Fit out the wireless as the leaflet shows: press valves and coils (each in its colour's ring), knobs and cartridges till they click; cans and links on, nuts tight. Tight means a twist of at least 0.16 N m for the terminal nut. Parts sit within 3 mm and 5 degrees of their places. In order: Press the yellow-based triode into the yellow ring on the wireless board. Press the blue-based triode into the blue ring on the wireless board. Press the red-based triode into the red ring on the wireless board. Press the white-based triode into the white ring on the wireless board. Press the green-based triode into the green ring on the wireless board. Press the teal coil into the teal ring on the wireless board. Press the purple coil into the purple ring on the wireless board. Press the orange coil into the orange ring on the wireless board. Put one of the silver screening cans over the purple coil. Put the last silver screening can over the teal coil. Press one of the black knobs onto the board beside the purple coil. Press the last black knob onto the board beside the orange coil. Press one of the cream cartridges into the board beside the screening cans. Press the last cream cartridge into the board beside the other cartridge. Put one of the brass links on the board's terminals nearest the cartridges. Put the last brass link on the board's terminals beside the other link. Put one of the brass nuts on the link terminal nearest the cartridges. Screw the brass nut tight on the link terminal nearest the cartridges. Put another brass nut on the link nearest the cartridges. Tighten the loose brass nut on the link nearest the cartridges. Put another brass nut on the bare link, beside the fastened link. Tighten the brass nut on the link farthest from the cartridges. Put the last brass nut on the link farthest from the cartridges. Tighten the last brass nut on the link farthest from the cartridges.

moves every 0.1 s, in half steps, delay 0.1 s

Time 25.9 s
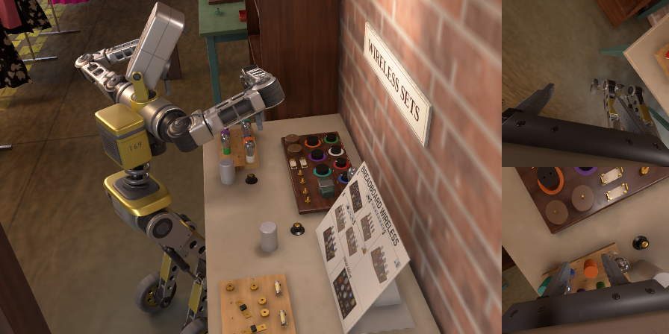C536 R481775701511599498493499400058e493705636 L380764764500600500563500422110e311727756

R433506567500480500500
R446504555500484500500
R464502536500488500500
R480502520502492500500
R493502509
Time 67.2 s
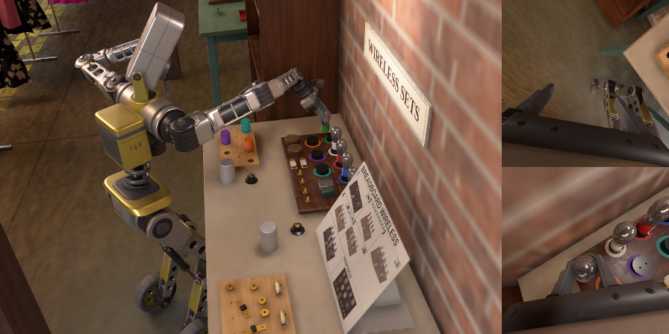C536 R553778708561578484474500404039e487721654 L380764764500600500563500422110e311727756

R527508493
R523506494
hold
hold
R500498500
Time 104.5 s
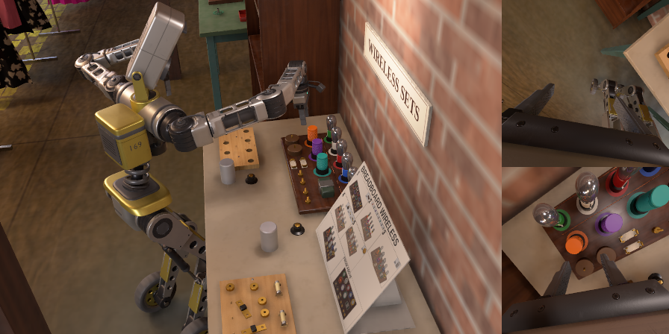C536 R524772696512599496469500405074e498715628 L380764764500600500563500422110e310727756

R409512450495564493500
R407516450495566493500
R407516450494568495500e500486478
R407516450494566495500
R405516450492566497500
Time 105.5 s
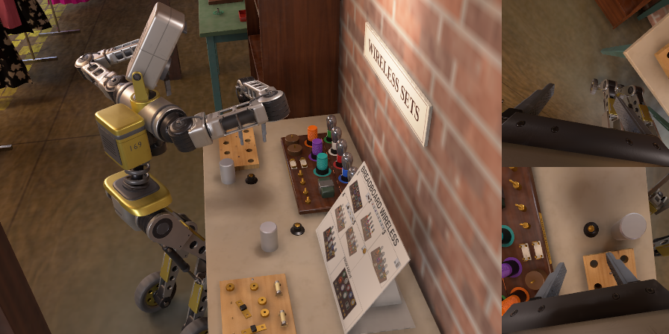C536 R472779668500596472400500499074e499711618 L380764764500600500563500422110e310727756

R412514458492560503500
R421512465494552503500
R442510474494538503500
R465506484496524502500
R483504492498512502500
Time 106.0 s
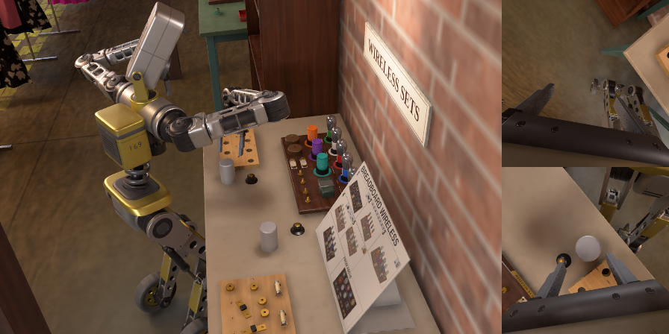C536 R454782660486594469408500540074e499712618 L380764764500600500563500422110e310727756

hold
R498500500
hold
hold
R498516496
R495534491500500498500
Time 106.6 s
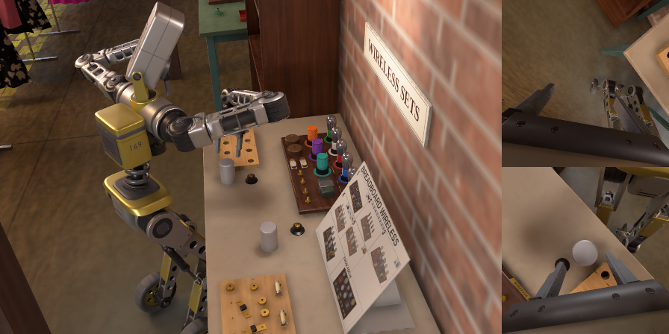C536 R453783659485594469409499542074e499713618 L380764764500600500563500422110e310727756

R492552483
R490562479
R492550483
R495532489
R496516496
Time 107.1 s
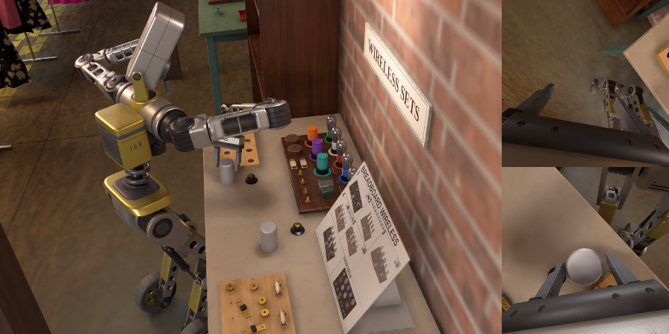C536 R451797655486594469409500542074e500720618 L380764764500600500563500422110e310727756

R498504498
hold
hold
R500500500500500500474
hold
hold
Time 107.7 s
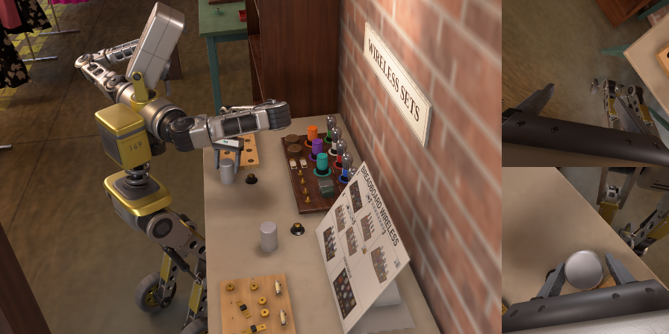C536 R451797655486594469409500542054e500720618 L380764764500600500563500422110e310727756

hold
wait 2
R502484500500500500490e498484498
R504464500
R516438504
R531418507500498500500
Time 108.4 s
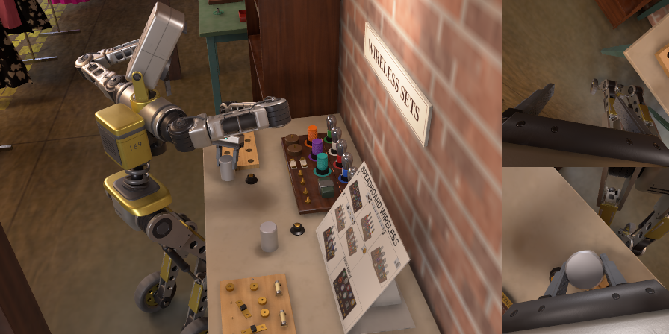C536 R453787655486594469409500541054e500715616 L380764764500600500563500422110e310727756

R551416511500482500500
R569426515500464500500
R586438519498448500500
R596448520498436500500
R600456523500432500500e496486498
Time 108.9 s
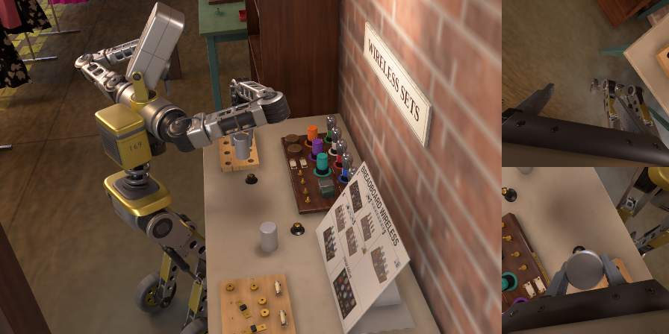C536 R472770659498594466400499505054e498708611 L380764764500600500563500422110e310727756

R602464525500430498500e494480499
R604466525500430498500e492474499
R604466527500430498500e492476497
R604466527500430498500e497490494
R606468527500430498500e499496494
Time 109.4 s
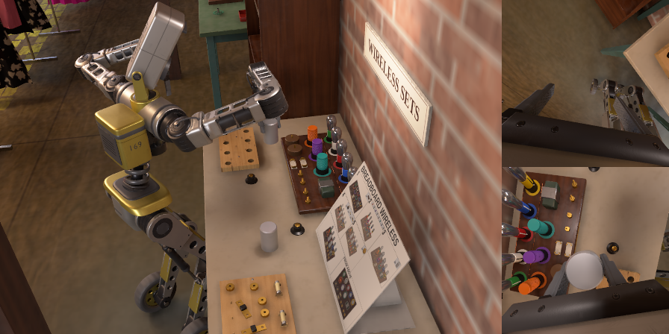C536 R503759667521594474422500437054e497703610 L380764764500600500563500422110e310727756

R605472529500432500500
R605478529500432498500
R605492531502432498500
R603510531502436498500
R592538526500460498500
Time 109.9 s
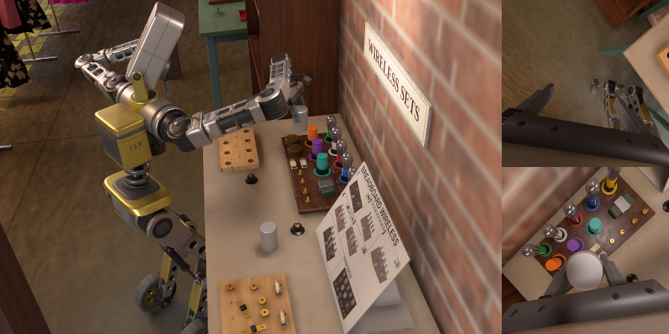C536 R532757675532594490471500404054e498705609 L380764763500600500563500422110e310727756

R572566520500486498500
R543582513
R519584506
R506580503
R500570500
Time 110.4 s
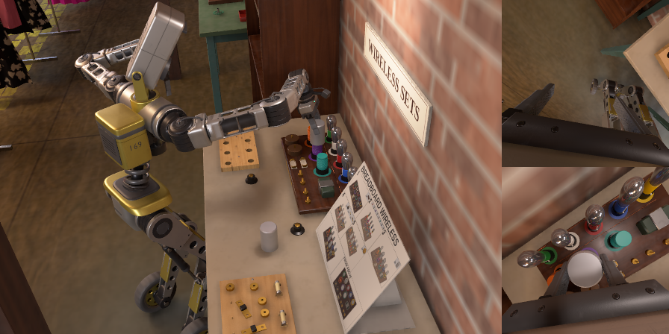C536 R540776677532594491474500404054e500715614 L380764764500600500563500422110e310727756

R498550500
R500532500
R500516500
hold
hold
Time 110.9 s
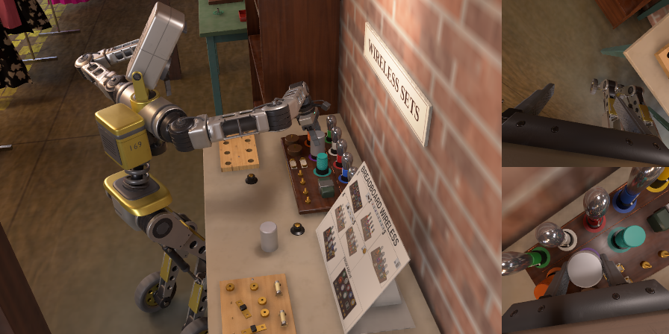C536 R540784677532594491474500404054e500718614 L380764764500600500563500422110e310727756

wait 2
R498502502
R498504502
R498508502
R500510500
R500510500
R500512500
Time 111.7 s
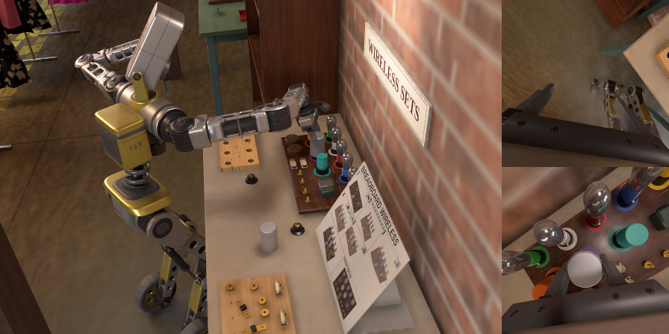C536 R540786677532594491474500404054e501719614 L380764764500600500563500422110e310727756

R500512500
R500512500
R500510500
R500510500
R500510500
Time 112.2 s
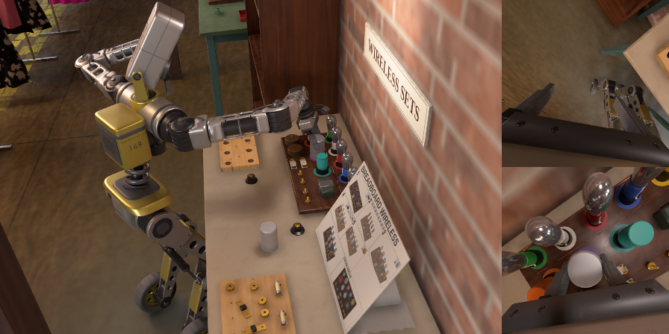C536 R540789677533594491474500403054e501721615 L380764764500600500563500422110e310727756

R498514500
R500518500
R500502500
hold
hold
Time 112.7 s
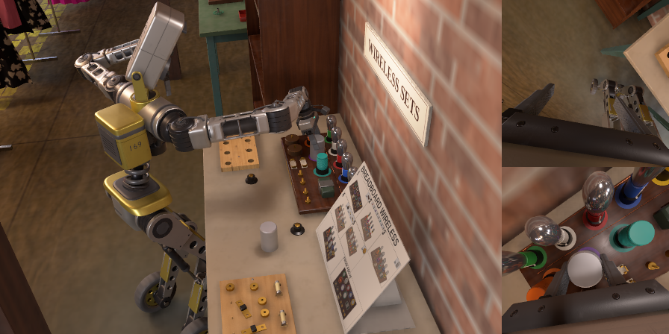C536 R540789677532594491474500403054e501721615 L380764764500600500563500422110e310727756

hold
hold
hold
R500502500500500500512
hold
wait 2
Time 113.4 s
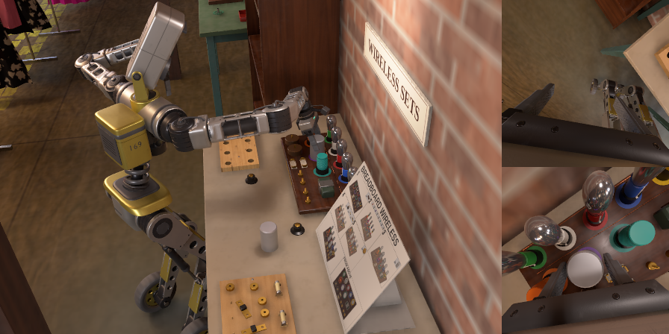C536 R540789677532594491474500403066e501721615 L380764764500600500563500422110e310727756

R500496500
R500484500
R498466500
R495440493
R486424482500504500500
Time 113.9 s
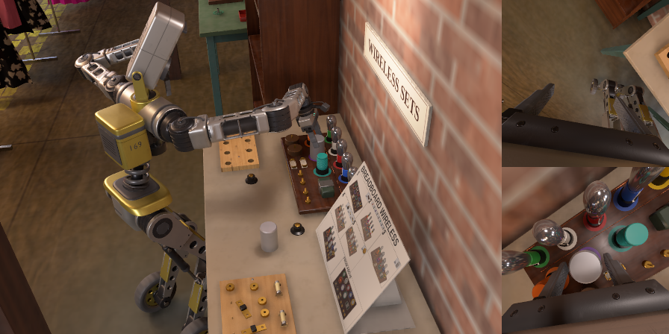C536 R539781677533594491474500403066e500718613 L380764764500600500563500422110e310727756

R468436458500526500500
R451466434500550500500
R444500424498568500500
R440524421498580500500
R436536421498584502500e496508459
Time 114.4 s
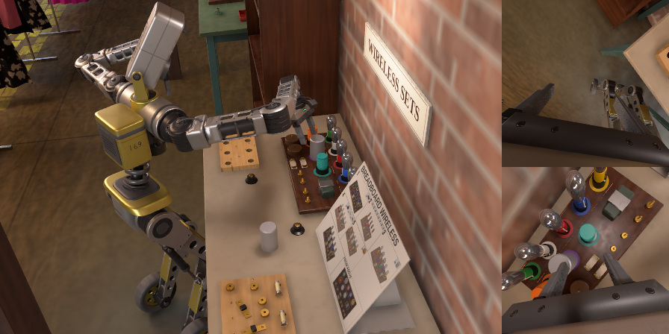C536 R524776658523594475426501433066e499715602 L380764764500600500563500422110e310727756

R438538423500582502500
R445534434500572500500
R456530445498560500500
R470520463498540502500
R480512478500524502500
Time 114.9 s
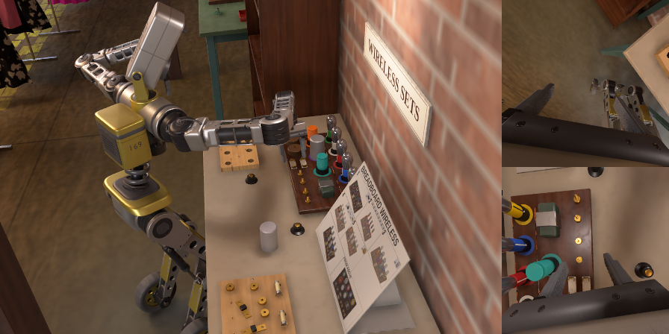C536 R513783643507594467402500479066e498718592 L380764764500600500563500422110e310727756

R491504491500512500500
hold
hold
hold
B500500499
B500500491
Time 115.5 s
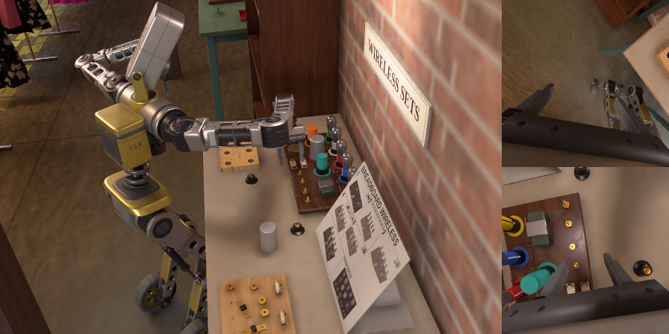C536 R512783642505594466401500485066e498719590 L380764764500600500563500422110e310727756

B500500478
R500500498 B500500464
L502500500 B500500451
R500500498 L502500500 B500500441
R500502498 B500500434
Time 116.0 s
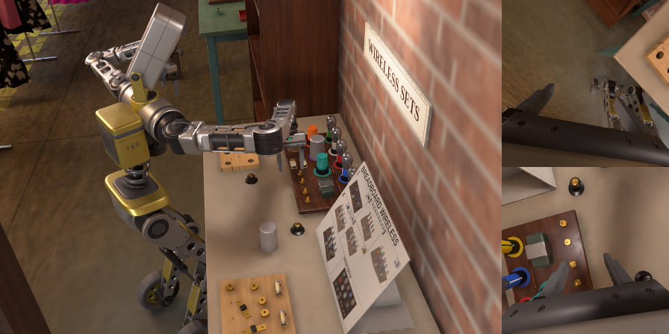C536 R510783622500594466400500500066e488719573 L398764763500600500551500414110e328727765

L502500498 B500500430
R500500498 B500500428
B500500431
B500500437
B500500445
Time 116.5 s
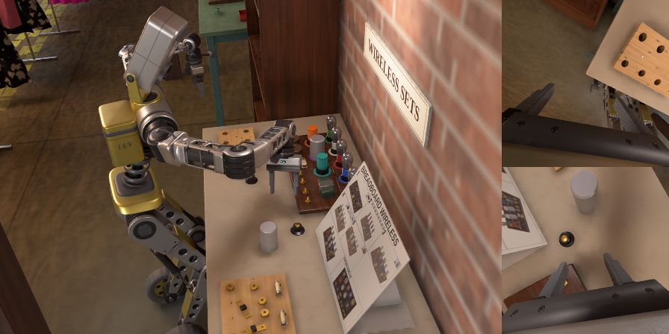C536 R500783592492594467403500524066e465719548 L426764755500600500528500404110e362727775

R501500502 B500500455
L499500503 B500500468
R501500502 B500500482
L498500501 B504500493
R501500502 L498500501 B515500492
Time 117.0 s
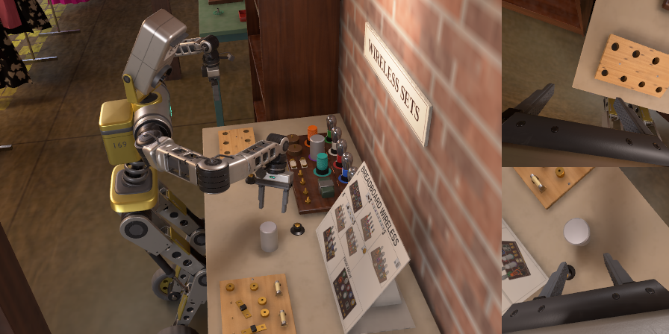C536 R492783577488594468407500536066e454719540 L439764749500600500516500401110e376727777

B530500485
B540499479
B539499479
B526499485
B510500494
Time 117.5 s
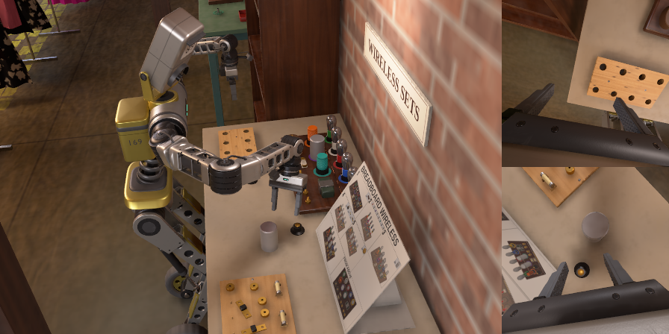C536 R506784573485594469409500542066e465719537 L464764747500600500509500400110e402727779

hold
hold
hold
hold
hold
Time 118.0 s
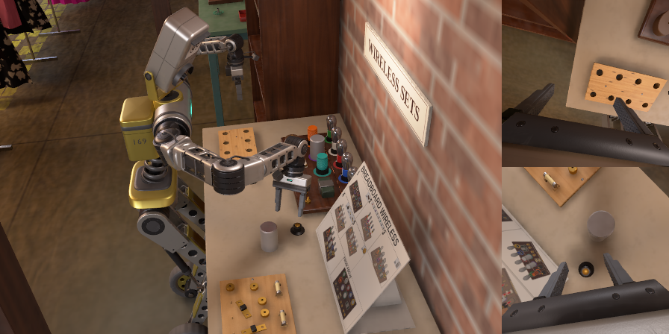C536 R505784573486594469409500542066e465719538 L464764747500600500509500400110e402727779

R483498493500500500508
R465498485
R445496477
R434496474
R448496478
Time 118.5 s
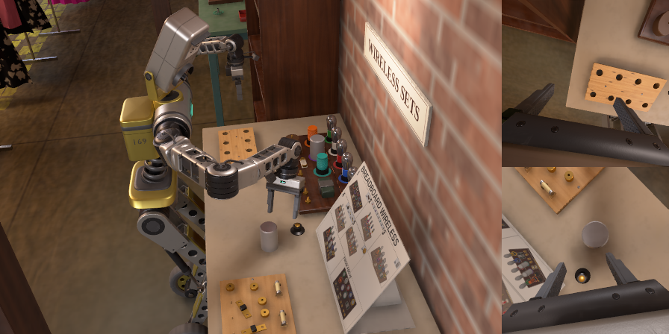C536 R496783569486594469409500542074e456720531 L464764747500600500509500400110e402727779

R467498486
R486500494
hold
hold
hold
hold
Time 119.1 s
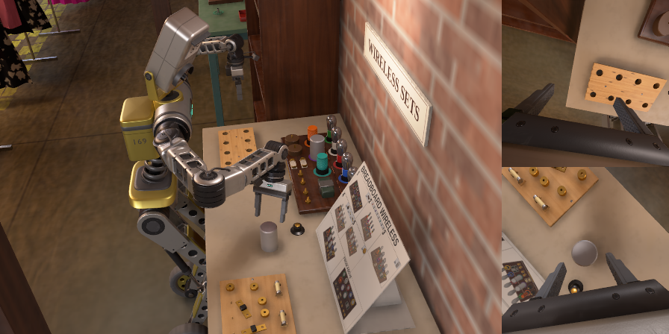C536 R490782566486594469409500542074e452721528 L464764747500600500509500400110e402727779

R497516495
R494532489
R492550481
R491560478
R492550484
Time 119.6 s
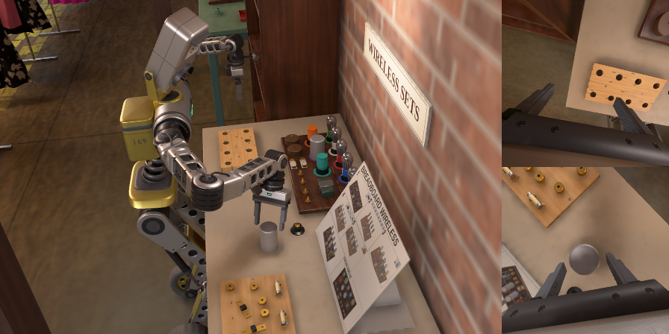C536 R488794562485594469409500542074e450724527 L464764747500600500509500400110e402727779

R494532489500498500500
R497514495
R499504498500500500500
hold
R500500500500500500474
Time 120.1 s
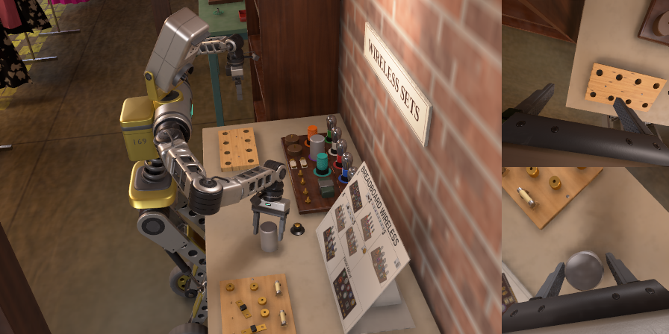C536 R488797561486594469409500542074e449726527 L464764747500600500509500400110e402727779

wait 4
R501498502500500500490
hold
R500500500
hold
R500492500
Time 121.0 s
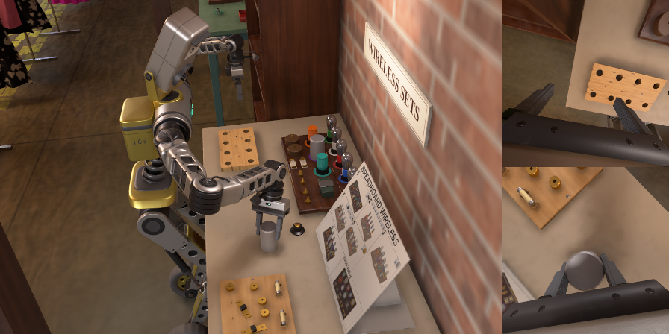C536 R488797561486594469409500542054e449726527 L464764747500600500509500400110e402727779

R501476502
R511460517500492500500
R525446539500476500500e532474517
R539442561498458501500e553464531
R548452574498446501500
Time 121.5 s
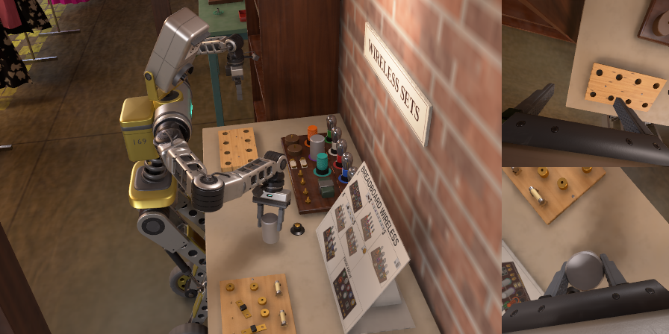C536 R492787567490594467404500530054e455720530 L464764747500600500509500400110e402727779

R552460581501438502500
R553460583501436502500
R553460583500438500500
R554460585502438499500
R554460585502438499500
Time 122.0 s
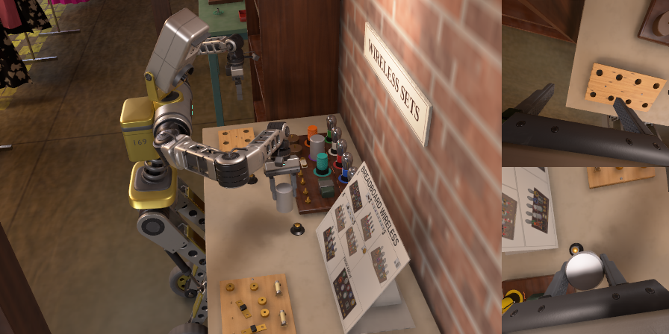C536 R506775590509594466404499471054e471713545 L464764747500600500509500400110e402727779

R554460585502436499500
R552460586500436500500e532474553
R552460586500436500500e528474553
R552460586502438499500
R551460588502438499500
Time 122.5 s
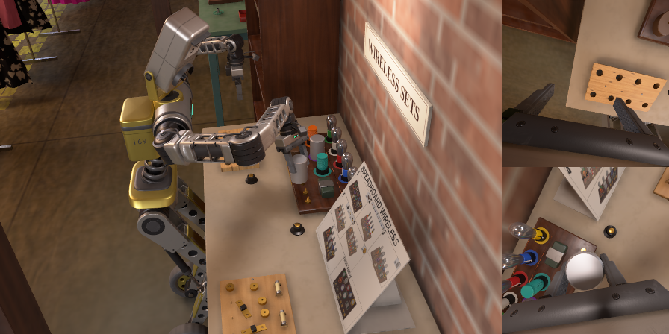C536 R522763616527594480443499418054e480707560 L464764747500600500509500400110e402727779

R551462588500436500500
R550468591499436498500
R551480593501438497500
R551494593502438499500
R547520584500454500500
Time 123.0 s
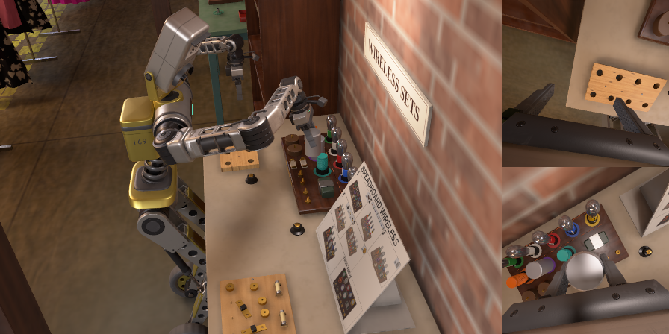C536 R536756642534594499499499400054e487707577 L464764747500600500509500400110e402727779

R538550568500478500500
R527572547
R514582522
R505580504
R502572499
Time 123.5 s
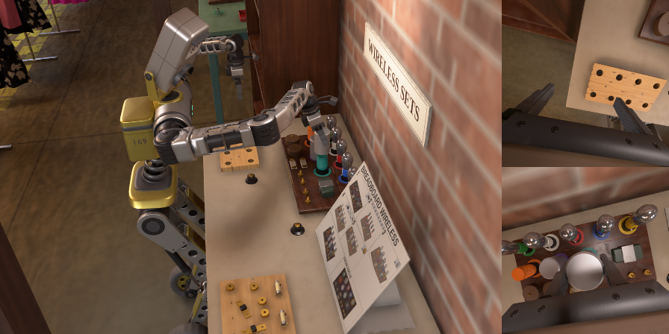C536 R542774653534594502509499400054e491717587 L464764747500600500509500400110e402727779

R499558498
R499540498
R499522498
hold
R500502500
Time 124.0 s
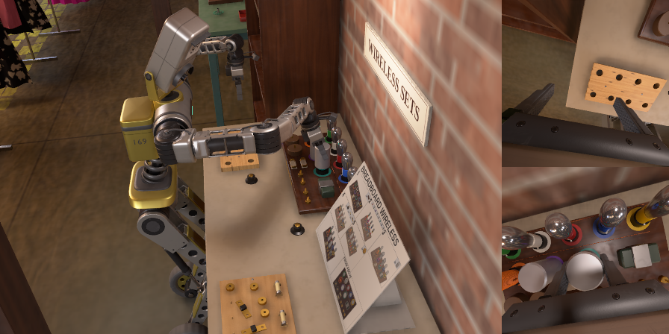C536 R542784653534594502509499400054e491722588 L464764747500600500509500400110e402727779

hold
hold
hold
R500500500502500499500
R500504500
R500508500501500497500
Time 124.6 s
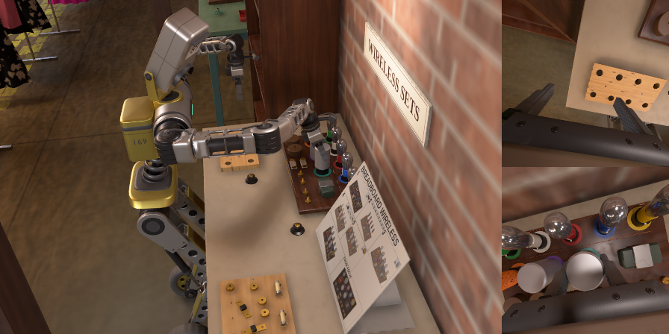C536 R542784653535594503509500400054e491722587 L464764747500600500509500400110e402727779

R500510500
R500510500
R500510500
R500510500
R500514500
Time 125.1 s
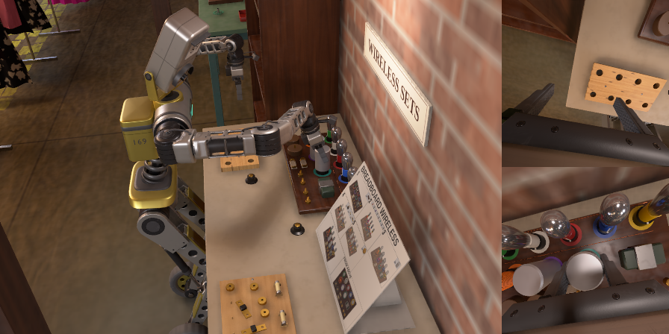C536 R542786653535593503509500400054e491723587 L464764747500600500509500400110e402727779

R500500500
hold
hold
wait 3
R498498501
R498496501
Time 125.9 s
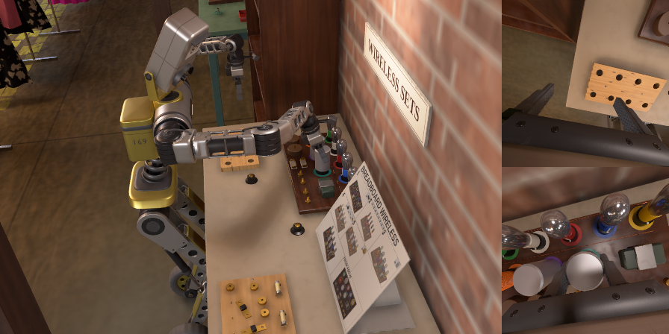C536 R542786653535594503509500400054e491723587 L464764747500600500509500400110e402727779

hold
R499498498501500502500
hold
hold
hold
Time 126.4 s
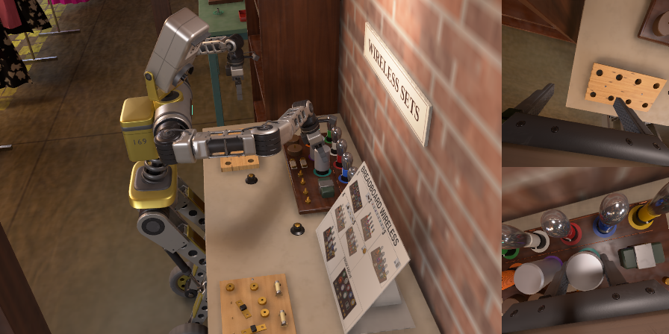C536 R542785653535594504509501400054e491723587 L464764747500600500509500400110e402727779

R500502500
R501504502
R501506502497500499500
R500510500
R500512500
R500512500
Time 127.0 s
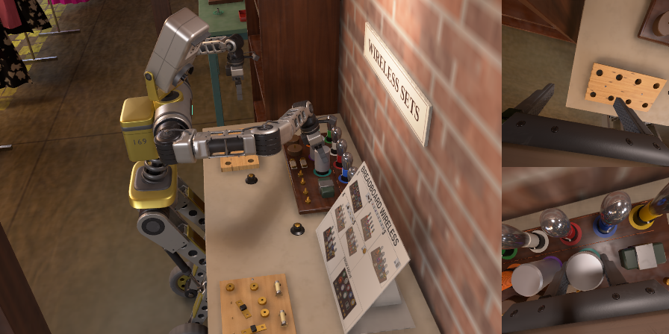C536 R542787653535594502509499400054e491724588 L464764747500600500509500400110e402727779

R500510500
R500510500
R500512500
R500512500
R500510500
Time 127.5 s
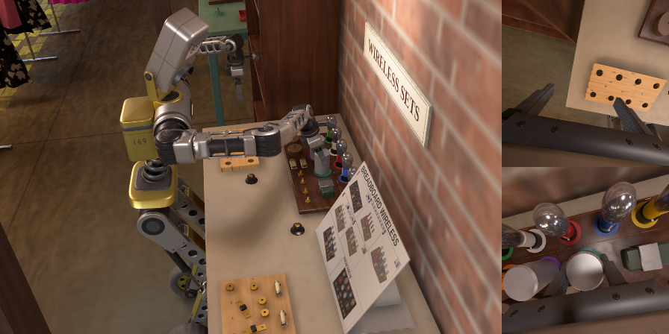C536 R542790653535594503509499400054e491725588 L464764747500600500509500400110e402727779

R499512498
R500518500
R500500500500500500500
hold
hold
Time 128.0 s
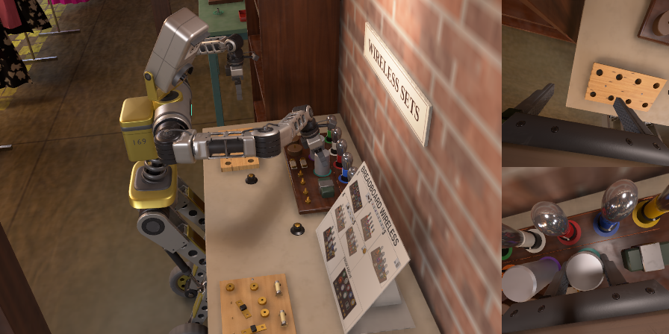C536 R542790653535594503509500400054e491725588 L464764747500600500509500400110e402727779

hold
hold
hold
R500502500500500500512
hold
hold
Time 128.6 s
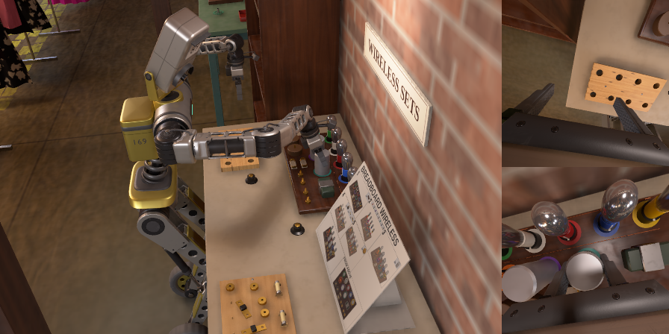C536 R542791653535594503509500400066e491725588 L464764747500600500509500400110e402727779

hold
R500498500
R500488500
R500470500
R499442494
R495418487500500500480
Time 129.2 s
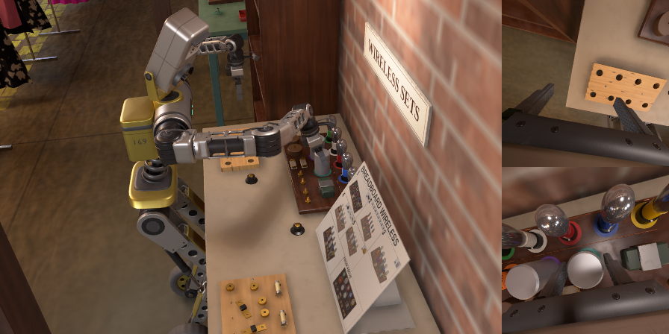C536 R542784652535594503509500400066e491722586 L464764747500600500509500400110e402727779

R485418467500506500500
R474434446500514500500
R467464429500524500500
R465496421500532500500
R464522419499536498500
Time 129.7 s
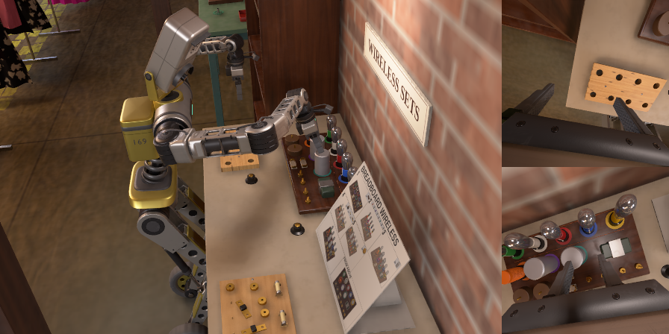C536 R535770637536593497492500400046e487714572 L464764747500600500509500400110e402727779

R465532421499536498500
R463536422500536500500
R463538422500536500500
R464538424497536499500
R464536424497536499500
